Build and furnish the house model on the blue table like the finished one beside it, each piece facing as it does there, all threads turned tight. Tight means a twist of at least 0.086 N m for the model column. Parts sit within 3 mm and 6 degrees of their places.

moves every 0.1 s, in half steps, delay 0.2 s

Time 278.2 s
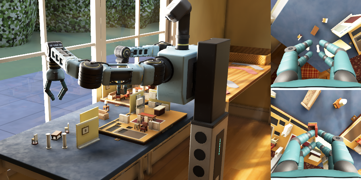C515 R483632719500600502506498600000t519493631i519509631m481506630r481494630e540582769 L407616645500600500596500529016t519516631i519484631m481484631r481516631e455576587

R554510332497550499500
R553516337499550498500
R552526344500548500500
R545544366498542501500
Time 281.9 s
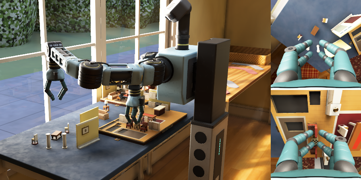C515 R498654670501600501555499584014t519485631i519515631m481512631r481488630e520593743 L407616645500600500596500529016t519516631i519484631m481484631r481516631e454576587

R500462504500502500500
R490452523500514500500
R475450546500530500500
R455462582500556500500
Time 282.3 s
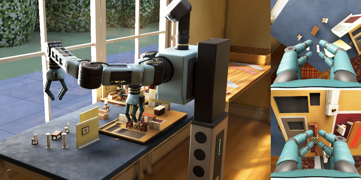C515 R497649671501600501556499583013t519486631i519514631m481514631r481486631e520591744 L407616645500600500596500529016t519516631i519484631m481484631r481516631e454576587

R438472615501578502500t500494500i500506500m500506500r500494500
R424484638501592502500t500488500i500512500m500513500r500488500
R419490649501598502500r500488500
R416492652501602502500
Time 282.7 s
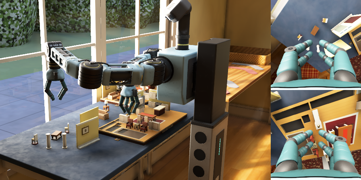C515 R488644687501600501583499556021t519481631i519518631m481518631r481482631e526588754 L407616645500600500596500529016t519516631i519484631m481484631r481516631e454576587

R417494654501604502500
R415494654501604502500
R415494654501602502500
R416496652503600501500
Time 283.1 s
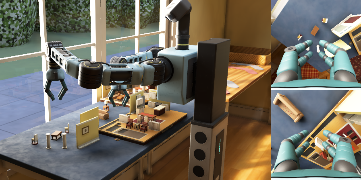C515 R474643712501600500600499500036t519474631i519526631m481526631r481473631e532587762 L407616645500600500596500529016t519516631i519484631m481484631r481516631e455576587

R420498646503598501500
R429504630503588503500
R442512609501574504500
R461522574501550504500
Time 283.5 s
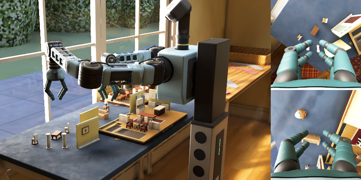C515 R460643737501600499585499447036t519474631i519526631m481527631r481473631e532587762 L407616645500600500596500529016t519516631i519484631m481484631r481516631e455576587

R477528544501530502500
R490524519
hold
R501506502503502501500
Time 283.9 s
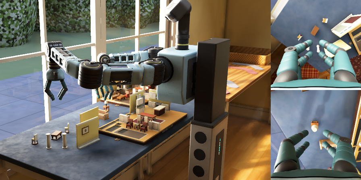C515 R454647746501600499570499429036t519474631i519526631m481527631r481473631e530588759 L407616645500600500596500529016t519516631i519484631m481484631r481516631e455576587

R503500501
hold
hold
R504518499
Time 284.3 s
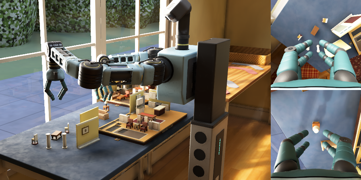C515 R454648747500600500570500428036t519474631i519526631m481527631r481473631e530588759 L407616645500600500596500529016t519516631i519484631m481484631r481516631e455576587

R504538499
R504556499
R502562499
R503556501
R503544501
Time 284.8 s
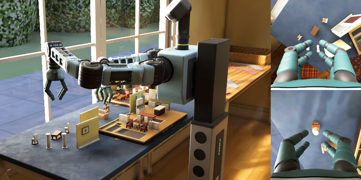C515 R454654746500600500570500428036t519474631i519526631m481527631r481473631e530592758 L407616645500600500596500529016t519516631i519484631m481484631r481516631e455576587

R504526500
hold
hold
Rt500505500i500494500m500494500r500505500
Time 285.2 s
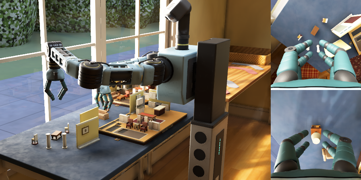C515 R454661747500600500570500428036t519474631i519526631m481527631r481473631e529594757 L407616645500600500596500529016t519516631i519484631m481484631r481516631e455576587

Rm500490500
Rt500505500m500495500r500505500
Rt500505500i500494500m500495500r500505500
Rt500505500m500497500r500505500
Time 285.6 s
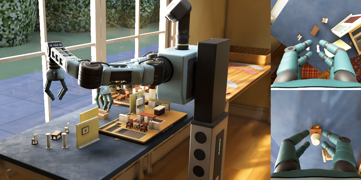C515 R454661746500600500570500428028t519478631i519522631m481521631r481477631e529594757 L407616645500600500596500529016t519516631i519484631m481484631r481516631e455576587

Rt500501500i500498500m500499500r500501500
Rt500504498i500492497m500494498r500506498
Rt500508497i500486495m500488496r500511496
Rt500511496i500483493m500485494r500515494
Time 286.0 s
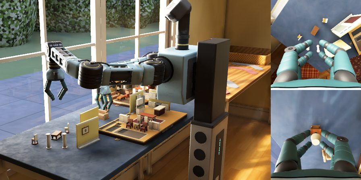C515 R454661747500600500570500428024t519480631i519520632m481518631r481481631e529594757 L407616645500600500596500529016t519516631i519484631m481484631r481516631e455576587

hold
Rt500511497i500482494m500492497r500508497
hold
Rm500496499
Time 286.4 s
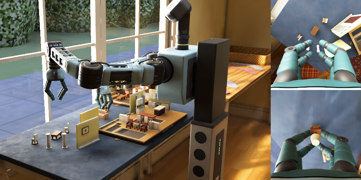C515 R454661747500600500570500428021t519481631i519518631m481506626r481493627e529594757 L407616645500600500596500529016t519516631i519484631m481484631r481516631e455576587

hold
Rt500510497i500484494m500498499r500502499
R502494499t500509497i500486495m500499500r500501500
R502488499t500508497i500487495m500501500r500499500
R506472489t500507498i500488496r500499501
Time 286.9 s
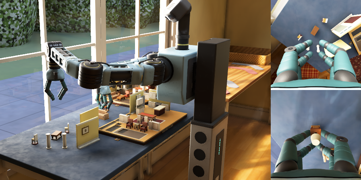C515 R454661747500600500570500428021t519481631i519518631m481506627r481493627e529594757 L407616645500600500596500529016t519516631i519484631m481484631r481516631e455576587

R513452469500498500500
R525440432500494500500
R538442390500490500500t500508497i500487495r500501499
R549450360500486500500
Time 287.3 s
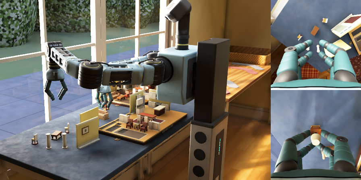C515 R455656744500600500570500429021t519481631i519518631m481507627r481491628e530592759 L407616645500600500596500529016t519516631i519484631m481484631r481516631e455576587

R555458340500484500500
R556464333497482499500t500509498i500486495m500499500r500501500
R557466331497482499500t500510497i500484494m500497499r500503499
R558468333497484499500i500483494m500496499r500504499
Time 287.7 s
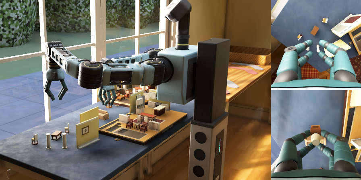C515 R462648721499600501575501434021t519481631i519518631m481507627r481492627e529590758 L407616645500600500596500529016t519516631i519484631m481484631r481516631e455576587

R558470337499484498500
R551488353499486498500t500509497i500485494m500498499r500502499
R542516380499488498500i500486495m500499500r500501500
R530544415497492499500t500508498i500487495m500501500r500499500
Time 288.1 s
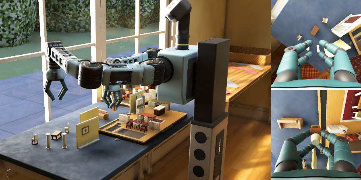C515 R471643694499600501581501441021t519481631i519518631m481506627r481493627e522589749 L407616645500600500596500529016t519516631i519484631m481484631r481516631e455576587

R518562454t500507498i500488496
R509560479498498501500m500501500r500499500
R506546493i500489496
R504528499
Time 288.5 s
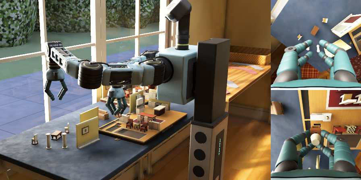C515 R475650680500600500584500445021t519481631i519518631m481507628r481491628e520593742 L407616645500600500596500529016t519516631i519484631m481484631r481516631e454576587

R503514501i500488496
R503506501
R503504501
hold
